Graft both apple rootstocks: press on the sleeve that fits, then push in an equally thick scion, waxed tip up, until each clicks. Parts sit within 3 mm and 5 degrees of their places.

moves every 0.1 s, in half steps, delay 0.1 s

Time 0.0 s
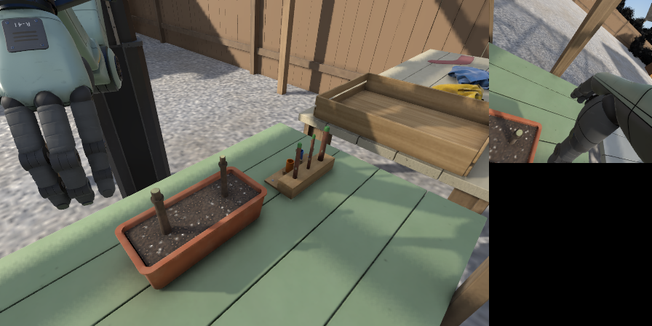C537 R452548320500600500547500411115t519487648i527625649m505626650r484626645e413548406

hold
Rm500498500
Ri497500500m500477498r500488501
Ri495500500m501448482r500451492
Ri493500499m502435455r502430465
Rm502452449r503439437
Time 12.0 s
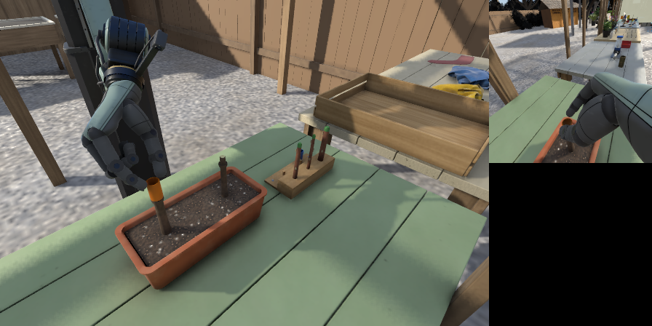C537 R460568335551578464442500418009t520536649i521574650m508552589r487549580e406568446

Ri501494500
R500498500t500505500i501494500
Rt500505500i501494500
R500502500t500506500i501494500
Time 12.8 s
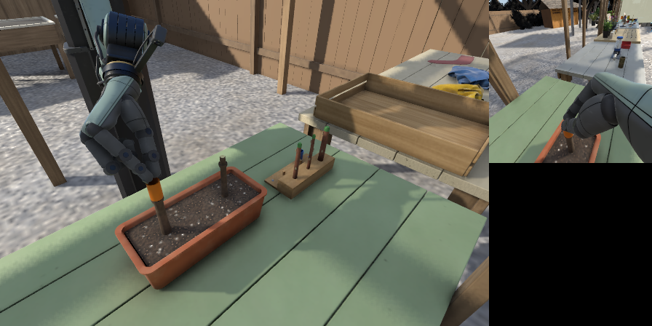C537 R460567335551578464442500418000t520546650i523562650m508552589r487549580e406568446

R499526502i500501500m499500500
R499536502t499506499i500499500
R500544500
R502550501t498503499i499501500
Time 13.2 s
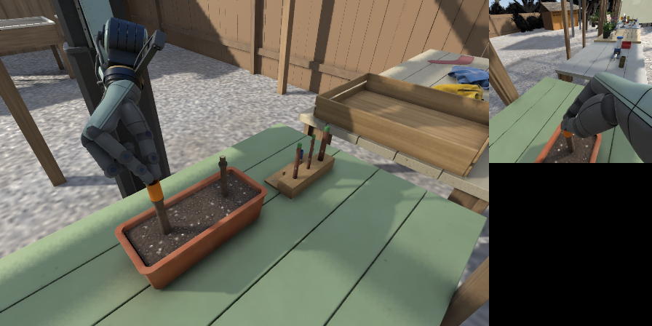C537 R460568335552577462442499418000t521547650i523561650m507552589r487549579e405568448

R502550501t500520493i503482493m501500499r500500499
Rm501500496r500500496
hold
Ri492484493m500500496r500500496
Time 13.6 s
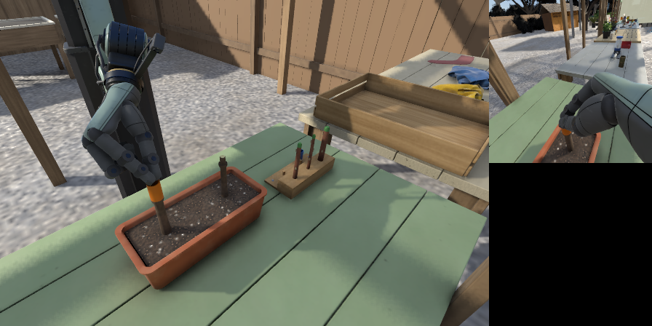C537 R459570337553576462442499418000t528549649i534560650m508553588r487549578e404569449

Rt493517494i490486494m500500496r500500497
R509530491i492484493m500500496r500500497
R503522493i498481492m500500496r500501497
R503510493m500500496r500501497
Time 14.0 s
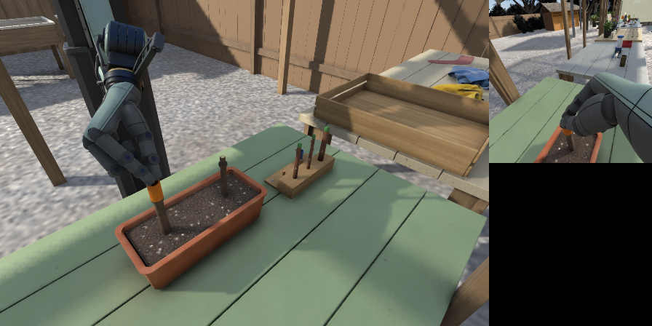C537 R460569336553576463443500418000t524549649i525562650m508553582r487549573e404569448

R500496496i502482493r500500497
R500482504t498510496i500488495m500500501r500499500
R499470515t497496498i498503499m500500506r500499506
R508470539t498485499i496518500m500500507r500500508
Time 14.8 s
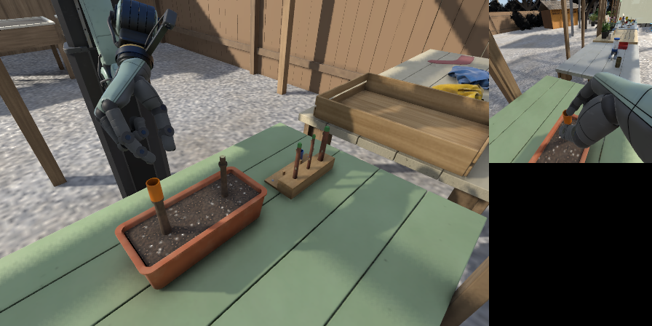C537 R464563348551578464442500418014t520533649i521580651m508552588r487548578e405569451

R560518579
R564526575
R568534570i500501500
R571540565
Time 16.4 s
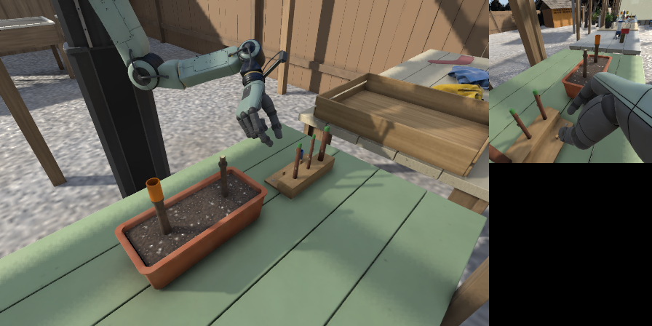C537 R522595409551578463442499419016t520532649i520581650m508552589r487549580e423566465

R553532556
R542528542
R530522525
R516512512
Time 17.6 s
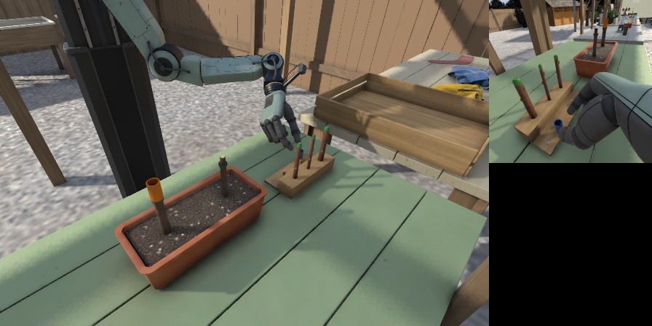C537 R538607421551578464442500418016t520532649i520581650m508552589r487549580e438561468

R516522490
R511514492
R507508495t500502500i500499500
R504506497t500505500i500496500
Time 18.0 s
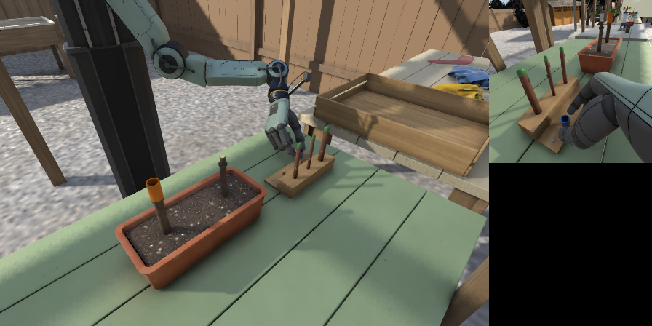C537 R541612419551578464442500418016t520532649i520581650m508552589r487549580e442558467

hold
Rt500505500i500496500
R500500500t499504500i500496500
Rt499504500i500496500
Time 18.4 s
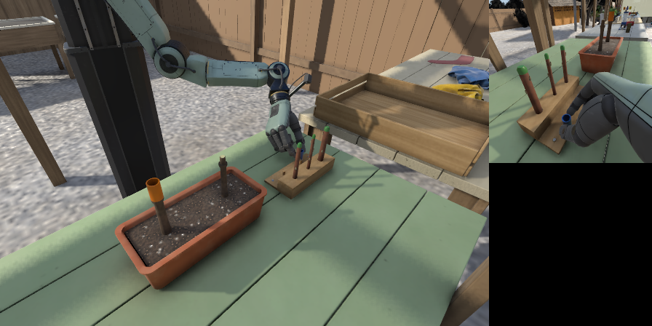C537 R542613418551578464442500418010t520536649i521577650m508552589r487549580e443558467

Rt500504500i501496500
Rt500504500i500496500
Rt501504499i501496499r500500499
Rt501510497i501490497m500500497r500500496
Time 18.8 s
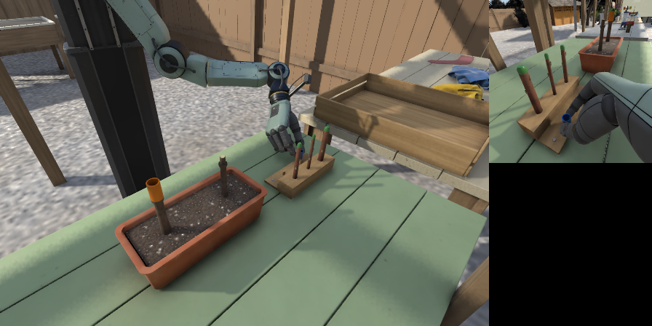C537 R542613418551578464442500418005t519540649i521574650m508552589r487549580e443558467

Rt502515495i503486495m500500496
R500498500r500500496
R500484500t501515495i502485495m500500496r500500497
R496468498m500500496r500500497
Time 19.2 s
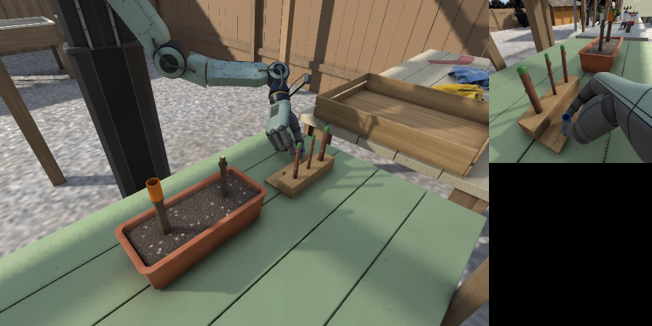C537 R542613418551578464442500418003t520541649i522573650m508553586r487549576e443558467

R487452489m500500496r500500497
R473442478m500500496r500500497
R456438463500498500500m500500496r500501497
R442438450
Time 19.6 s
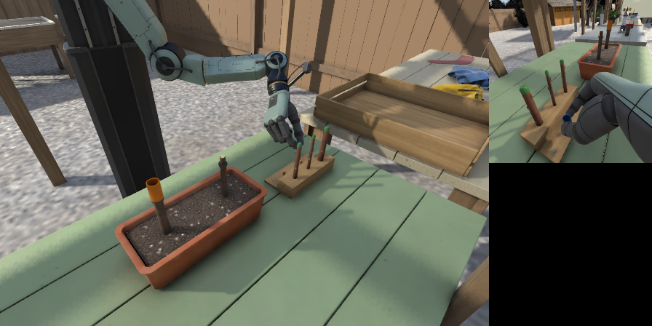C537 R539603416551578464443500418003t519541648i521573650m508553581r487549572e439560466

R432442443500498500500t503515496m500500497r500501497
R428448441498498499500
R427452440498498499500m500501498r499501498
R427454439
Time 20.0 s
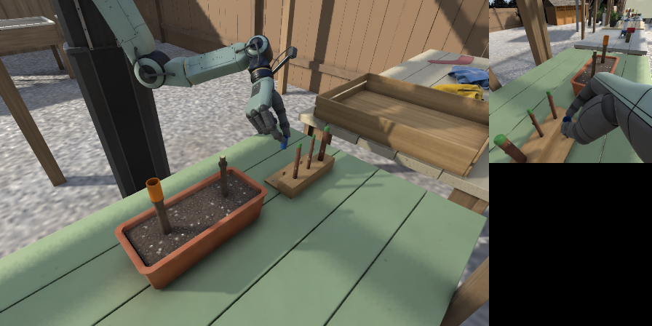C537 R525590404552578466444501417003t519541649i521573650m508553577r487550569e426565463

R426456438499498502500
R426456438497496501500t502515495r500501499
R425458440498496499500
R425458440
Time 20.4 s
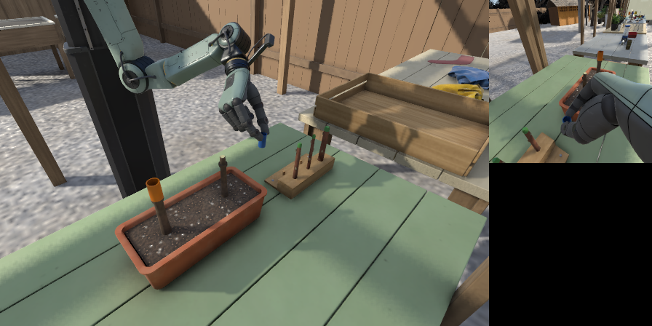C537 R508579390553578467447500415003t519541649i521573650m508554576r486551568e415568460

R425458440500498500500
R426460438
R431464440497498501500
R439466446
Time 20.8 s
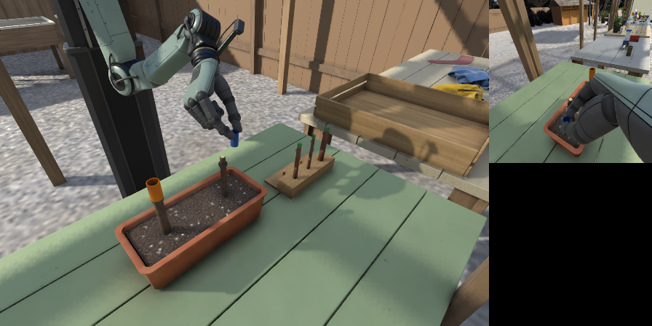C537 R493571378554578469449501414003t519541648i521573650m508554576r486551567e408570459

R452472457
R468482469500500500500
R484492483
hold
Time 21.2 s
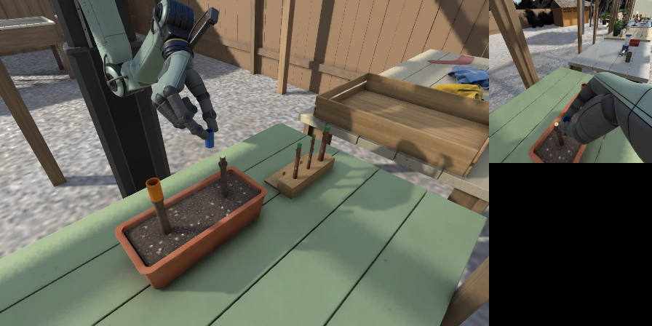C537 R481564367554578470450501413003t519541648i521573650m508554576r486551567e406570457

hold
hold
R510496494498500499500
R519492487497500496500
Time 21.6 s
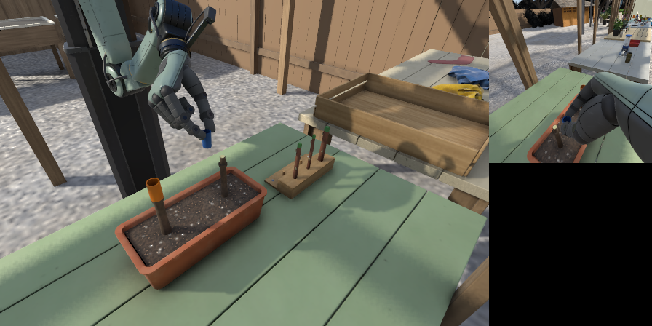C537 R480564366554578469450500413003t519541648i521573650m508554576r486551567e406570457

R528494483499500493500
R529500481497500492500
R522504486496500494500
R514510493
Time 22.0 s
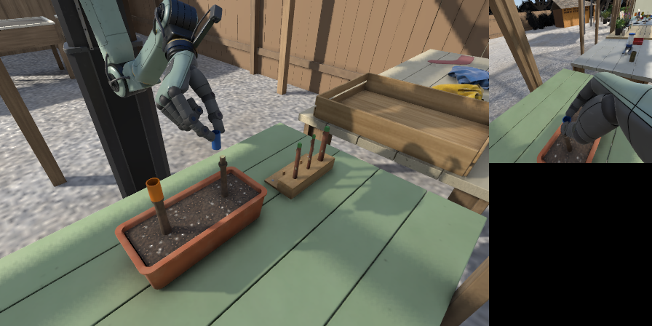C537 R486563362557575468450501413003t519541648i521573650m508554576r486551567e409569454

R506512496499500497500
R501514498
R498514499
R500514500
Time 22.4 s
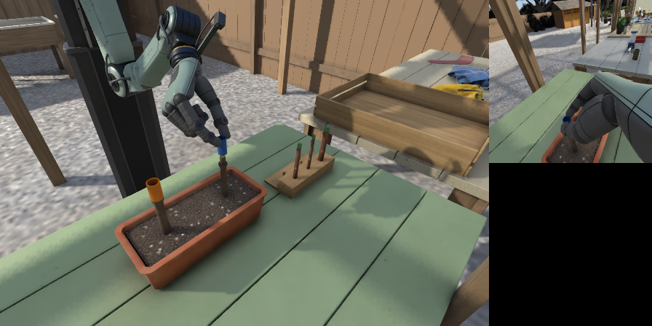C537 R488565361559574467450501413003t519541648i521573650m508554576r486551567e408569454

R500514500
R499512502
R499508502
hold
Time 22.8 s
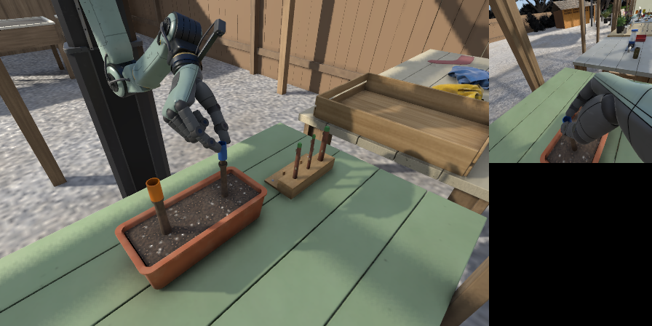C537 R488568361559574467450501413003t519541648i521573650m508554576r486551567e407569455

hold
hold
R500502500t501508498i501493498
R500506500t501500500i500499500
R500508500t500499500i500501500
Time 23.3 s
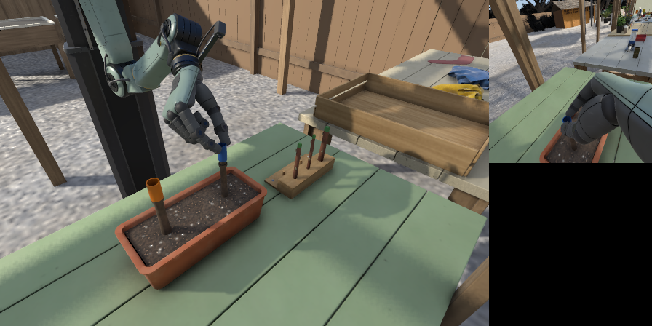C537 R488569361559574467450501413004t519541649i521573650m508554576r486551567e407570456

R500506500
Rt500499500i500501500
R500502500
Rt500497500i499503500
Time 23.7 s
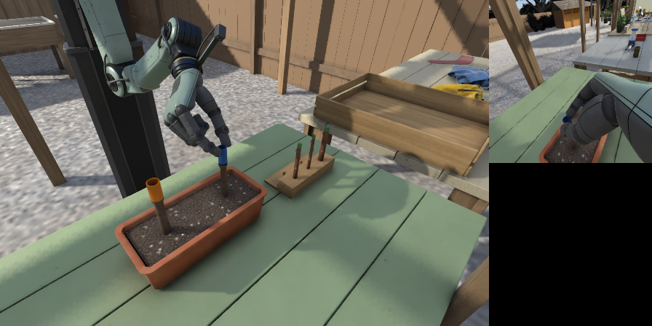C537 R488570361559574467450501413007t519539649i521575650m508554576r486551567e406570456

hold
Rm500500501r500500501
R500498500t500498500m500501504r500498506
R500494500m500499505r500497508
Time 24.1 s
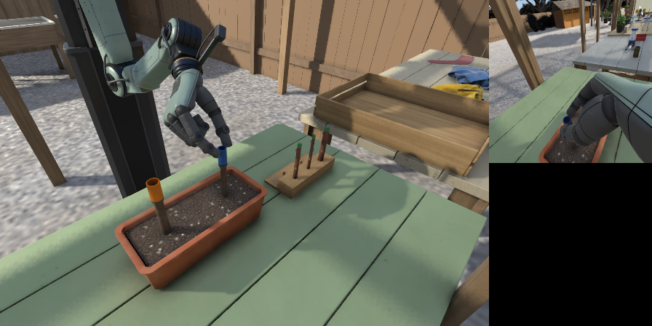C537 R488570361559574467450501413010t519536649i520578650m508554576r486551567e406570456

R500492500t500503500i500498500m499499512r500498511
R498490499t501506500i501495500
R498486499i501495500
R499486497t500505500i500494500
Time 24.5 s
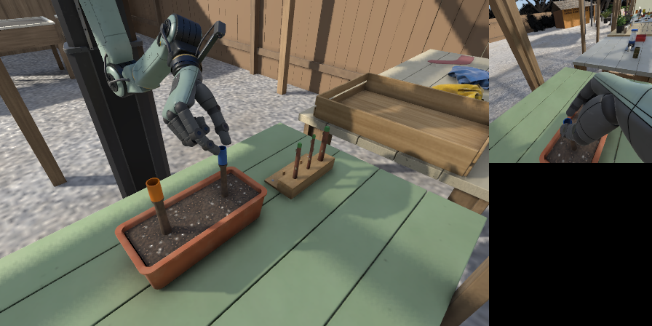C537 R487568361559574467450501413006t519539649i521575650m508552588r486549579e407570456

R499488497t500504500i500495500
R500492500t500504500i501495500
Rt500505500i501494500
R500504500t500505500i501495500
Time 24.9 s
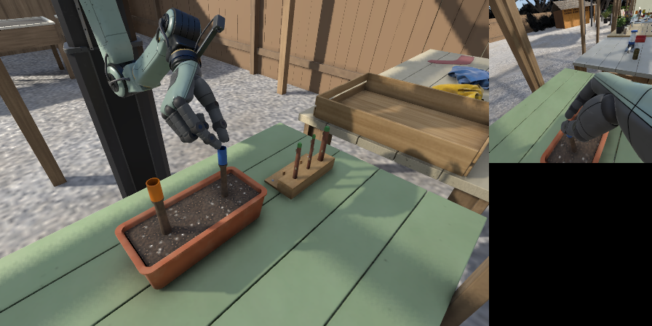C537 R487566361559574467450501413000t520544649i522569650m508553589r486549580e408569455

R500512500t500505500i501494500
R500518500t500502499i500497499
R499522502t500507497i501491497m500500498r500500498
R499526502t500508498m500500496r500500496
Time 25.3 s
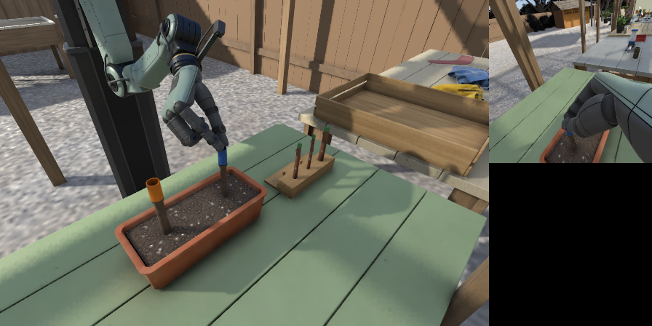C537 R487569361559574467450501413000t521548649i522563651m508553589r486549580e407569455

R499532502502500501500t499511497i501491497
R500538500i501494498m501500496r500500497
R501544498t498519494i502485494m501500496r500500497
R502544501r500500497
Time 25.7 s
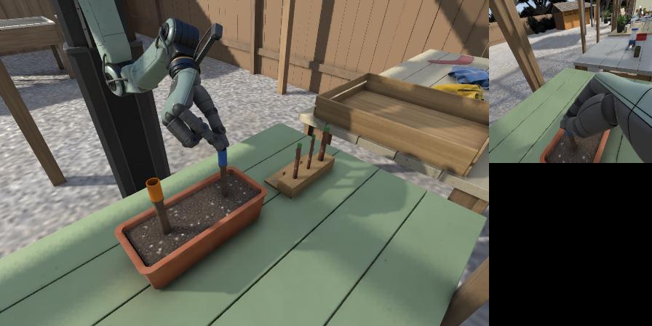C537 R487569361561572466450501413000t523548649i523561650m508553584r486549575e406570457

R503544499m500500496r500501497
Ri503485494m500500496r500501497
Rr500501497
R504544500m500500497r500501497
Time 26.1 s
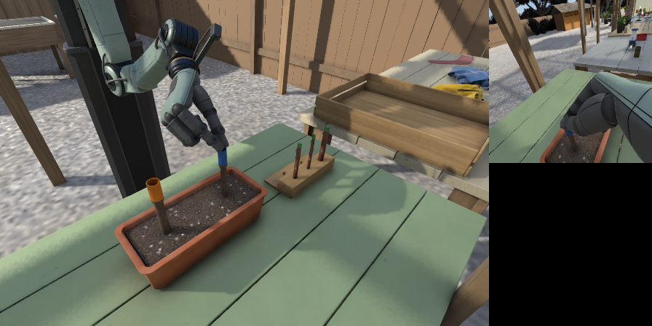C537 R487569361561571465450500413000t524549649i523562650m508553579r486550571e405570457

R505532498m500501497r500501497
R506516496
R506500496r500501498
R504486497t497516494r500501499
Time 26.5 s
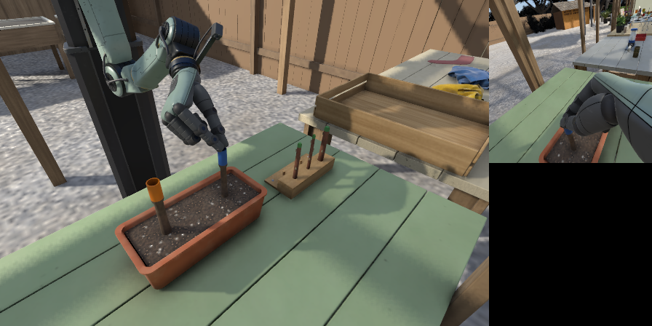C537 R487569361560573467450501413000t524550649i524563651m508554576r486551568e406570456

R500470504t498508496i500490496m500499503r500499502
R498460514t498493499i498505499m500499507r500499506
R509462531t498483500i497516500m499499512r501496509
R527470546t499483500i498517500m499500511r501497509
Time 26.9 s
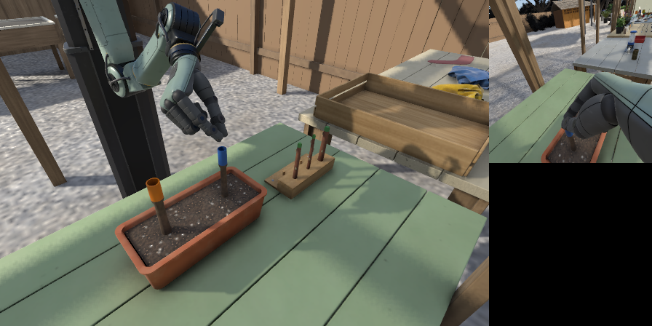C537 R487563363559574467450502413000t521547648i522565650m508553581r486550571e408569455

R547488556501502503500i498513500m500500503r500499506
R560508560t500495500m500500502r500501504
R566524561501502503500
R569534560r500500501
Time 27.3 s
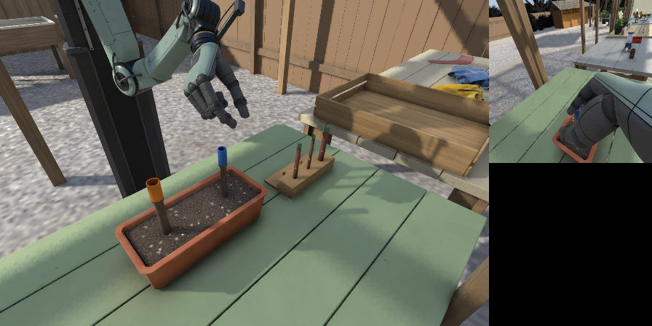C537 R498562376558575467449501414015t520532649i520580650m508553588r487549579e413569456

R570540558502502501500m500500501
R568544557502504501500
R568544557
R571542556502502501500
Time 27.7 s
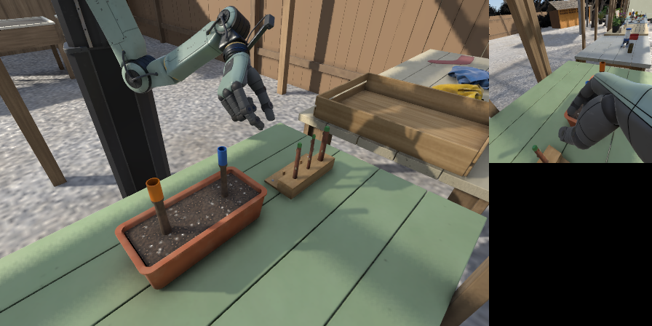C537 R513571389556575465446501416016t520532649i520581650m508552589r487548580e420567459

R571540556501502503500
R571540556501502503500
R571542556502502501500
R569540555502502501500
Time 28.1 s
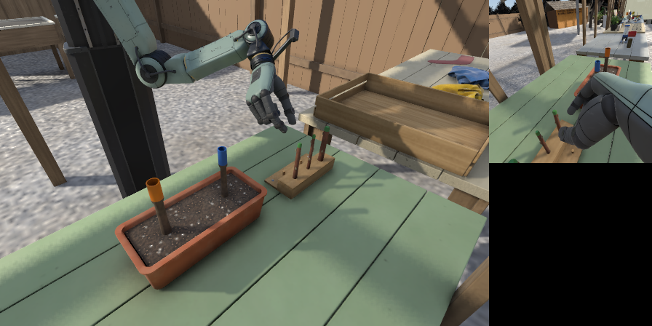C537 R529580402554576464444500417016t520532649i520581650m508552589r487548580e430564462

R565536549502502501500
R560530542502502501500
R548524530
R535518515
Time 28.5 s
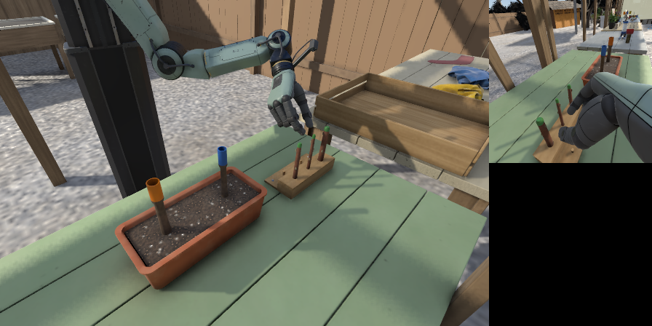C537 R543588413552577463442500418016t520532649i520581650m508552589r487548580e442558465

R518510504
R504502502
hold
hold
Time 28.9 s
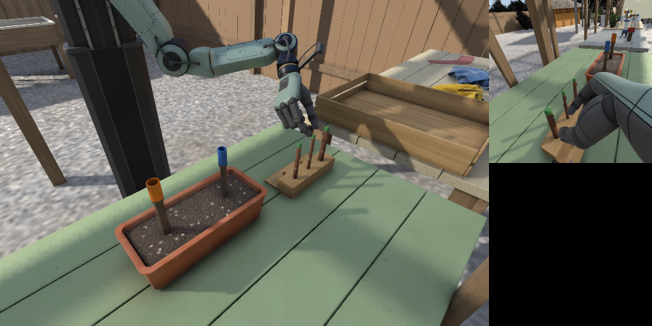C537 R547590414552577464443500418016t520532649i520581650m508552589r487548580e446556465

R508506493
R515510487
R521512484
R524516483
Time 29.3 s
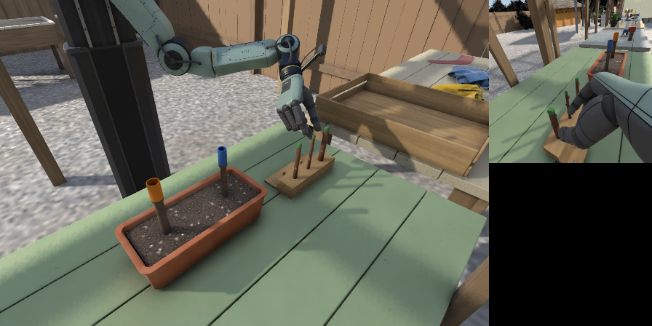C537 R549591412552577464443500418016t520532649i520581650m508552589r487548580e448555465

R523514484
R518510486
R514506489
R508506493t500502500i500499500
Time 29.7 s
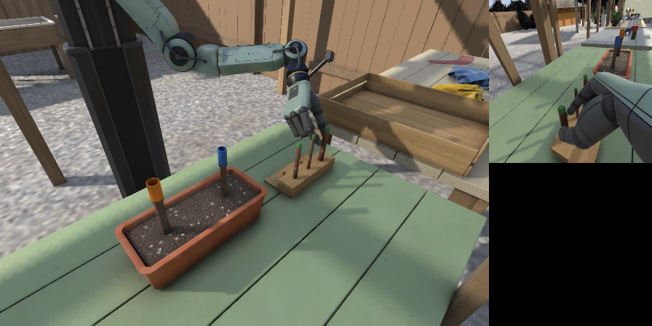C537 R554594409552577464443500418016t520532649i520581650m508552589r487548580e452552463

R504504495t500505500i501496500
hold
Rt499504500i500495500
Rt500504500i500496500
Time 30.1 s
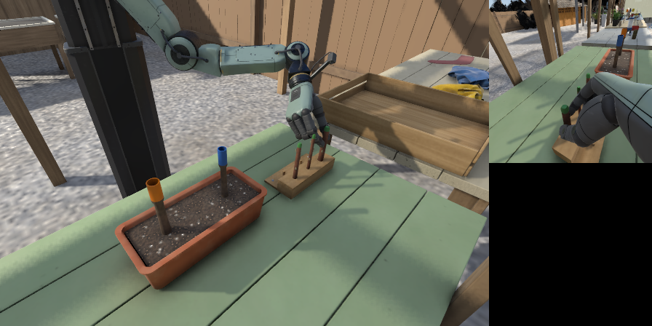C537 R555595408552577464443500418010t520536649i521577650m508552589r487548580e454550463

R500500500t500504500i500496500
Rt500504500i500495500
Rt500504500i501495500
Rt500504500i501495500
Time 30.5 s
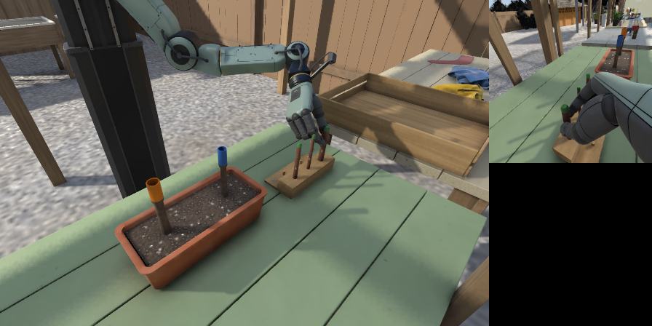C537 R555595408552577464443500418003t520540649i521572650m508552589r487548580e454550463

Rt500503499i500497499
Rt501509497i501492497m500500497r500500497
R500498500t501514495i502487495m500500496r500500496
R500484500t501515495i502486495
R500466500t501515495i502485495m500500496r500500496
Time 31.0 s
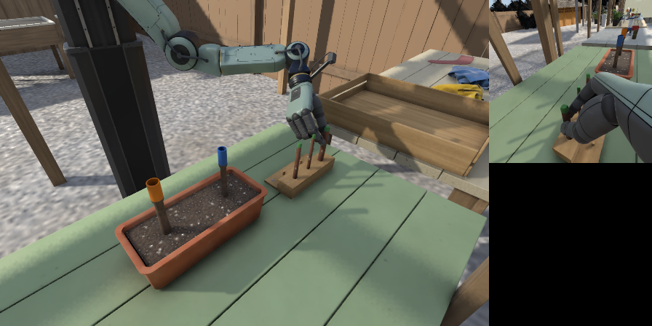C537 R555595408552577464443500418001t520542648i521571650m508553587r487548577e454550463

R498448499m500500496
R494436499m500500496r500500497
R476438500m500500496r500501497
R453446495
